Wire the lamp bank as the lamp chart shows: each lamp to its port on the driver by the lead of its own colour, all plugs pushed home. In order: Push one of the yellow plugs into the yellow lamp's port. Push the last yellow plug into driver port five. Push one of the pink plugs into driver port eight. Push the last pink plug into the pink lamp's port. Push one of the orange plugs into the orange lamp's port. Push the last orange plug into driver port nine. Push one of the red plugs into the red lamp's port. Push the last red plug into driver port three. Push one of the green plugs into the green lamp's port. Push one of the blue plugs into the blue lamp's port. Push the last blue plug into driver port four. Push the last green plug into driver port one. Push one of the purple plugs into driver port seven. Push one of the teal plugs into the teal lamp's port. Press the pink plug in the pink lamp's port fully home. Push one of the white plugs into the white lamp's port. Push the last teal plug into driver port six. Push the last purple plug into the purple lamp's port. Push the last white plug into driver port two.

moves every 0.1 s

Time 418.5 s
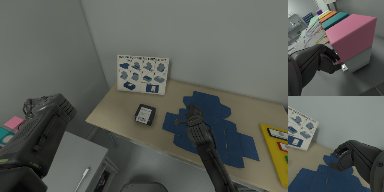C548 R556625334498585552548455575021t513522604i520556606m505557605r492534556l482533550e575626228 L343653317476597509534499594007t513471604i520451606m505451605r492465548l482466544e423579304 E500548

L500499502t504467481i495521490m499516491r500499499l500499499
L499500504t506461475i495524488m499519489
L498500505t506461474i494525487
L497500505r499499499
L496500505t506462475m497520489
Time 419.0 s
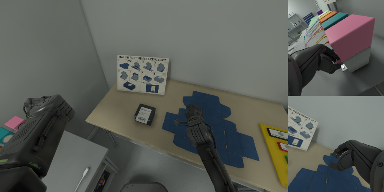C548 R556625334498585552548455575021t513522604i520556606m505557605r492534556l482533550e575626229 L342653318476597509534500594006t513469603i520450606m506450605r491464547l482465543e421580304 E500548

L495500505
L494500504
L493500504501501500500
L494501504
L495502505
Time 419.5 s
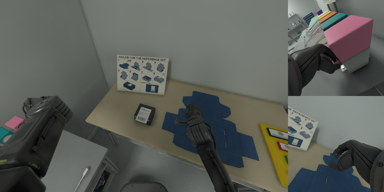C548 R556625334498585552548455575021t513522604i520556606m505557605r492534556l482533550e574626229 L341653318476597509534500594006t511469603i520450606m506450605r491464547l482465543e419580303 E500548

L495501506
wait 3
L495501505
hold
hold
L498500502501501500500t506470484i496520491m498516491
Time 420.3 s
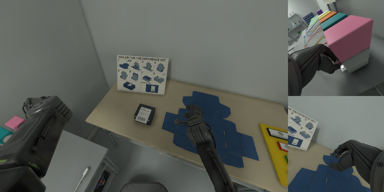C548 R556625334498585552548455575021t513522604i520556606m505557605r492534556l482533550e574626230 L341653319476597509533500594006t511469603i520450606m506450605r491464547l482465543e419581303 E500548

L501499500t502489496i499507498m499506498
L501499500t500501500i499499500m499500500
L500499500500500500500i499499500m498499500
Lt499501500i499499500m500499500
L502497499t500502499i500499499m500499499
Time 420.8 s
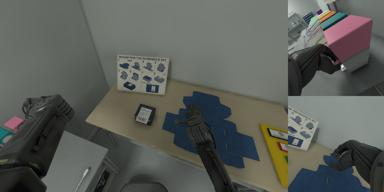C548 R556625334498585552548455576021t513522604i520556606m505557605r492534556l482533550e575626228 L342653318477597509533499594011t511471603i521447607m506447606r491464547l482465543e422580303 E500548

L506490497t500506500i499495499m500495499r500501501l500500501
L513482495t501507500m499494499
L524475491t501505501m499496500r500502505l501502504
L534473487500501500500t502502501i500500499m499500500l501502505e546476517
L539475485i500501500m500502500e548475515
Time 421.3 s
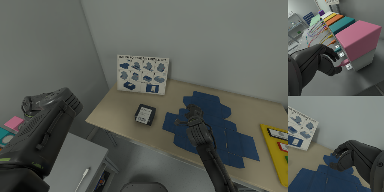C548 R556625334498585552548455575021t513522604i520556606m505557605r492534556l482533550e575625228 L348646315477597510534498594022t512477604i520443605m505442605r491466551l482467546e432574308 E500548

L538479484r500500502e542475511
L530484487499500501500r500500502l500500501e532478507
L521489490l500500501e521483504
L513493494r500500502l500500501e510486503
L508496496l500500501e504490502
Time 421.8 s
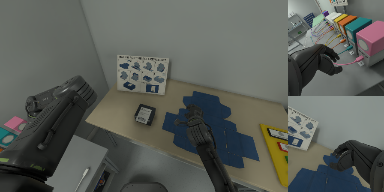C548 R556625334498585552548455575021t513522604i520556606m505557605r492534556l482533550e575626228 L359640311476597510535499594021t513477604i520443606m505444605r491466554l482467549e445565311 E500548

Lr500500502
Ll501500501
hold
hold
Le502507499
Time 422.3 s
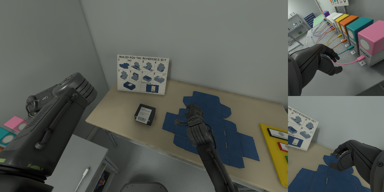C548 R556625334498585552548455575021t513522604i520556606m505557605r492534556l482533550e575625228 L360639311476597509534499594021t513477604i520443606m505444605r491466556l482467550e445563311 E500548

Le509523496
Le514538492
L501500499e516548487
Le512552483
Le508553479
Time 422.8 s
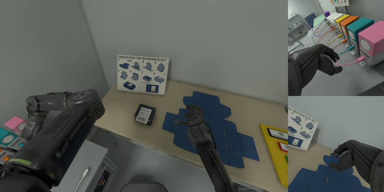C548 R556625334498585552548455576021t513522604i520556606m505557605r492534556l482533550e575626228 L360639310476597509534500594021t513477604i520443606m505444605r491466556l482467550e450577308 E500548

Le502554476
Le498552473
L503500502500504501500e501541476
L505499504499509503500e506531480
L507497507498514506500e514527479
